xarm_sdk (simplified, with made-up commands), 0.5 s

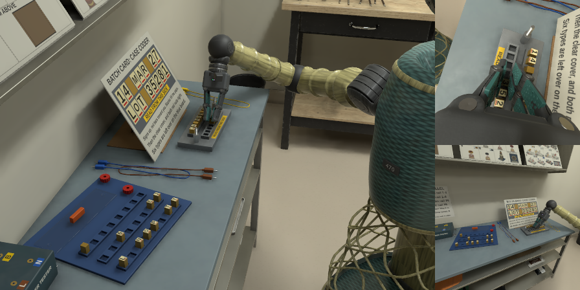R 464 -541 64, 38 37 -85, 69 -72 0, 15. Base. Camera 1295 830 939, -45 -72 -52, -85 53 1
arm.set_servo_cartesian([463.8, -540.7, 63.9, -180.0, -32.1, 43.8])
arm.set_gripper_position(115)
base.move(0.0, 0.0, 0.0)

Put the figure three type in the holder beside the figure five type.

arm.set_servo_cartesian([464.5, -540.4, 62.8, -180.1, -32.1, 43.8])
arm.set_gripper_position(231)
base.move(0.0, 0.3, 0.0)
